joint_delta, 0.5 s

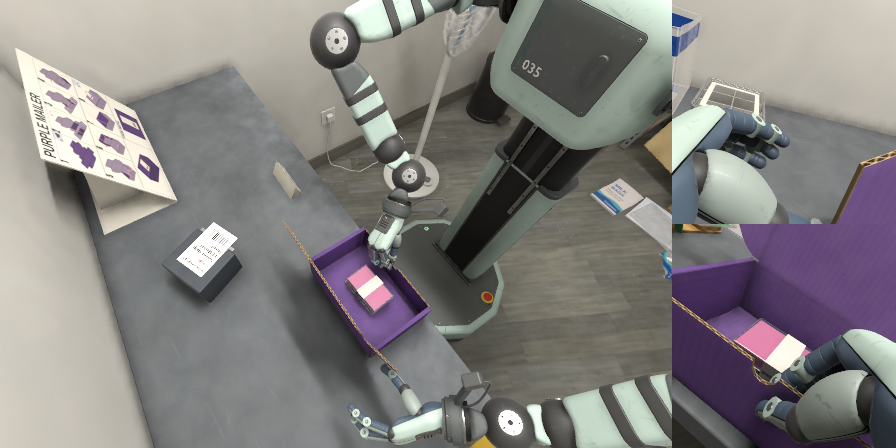R joints 76 19 38 110 -22 55 -51, 391 17 832, 4 43 -90, 98 15 12, 0, tips 14 35 104, 18 44 106, 2 43 104, -10 41 102. L joints 73 45 42 71 -44 -3 -9, 584 203 913, 23 -91 -36, -97 -25 1, 69, tips 13 1 105, 18 -80 106, 3 -80 105, -11 -81 102. Torso joints 831. Base. Camera 651 198 1510, -27 -43 -86, -85 53 0

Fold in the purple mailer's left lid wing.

R494497499492504498502500t505538474i497473484m502491495r501493496 L521526458585472479440501t500500499i500499500m500500500r500500500 B500500500
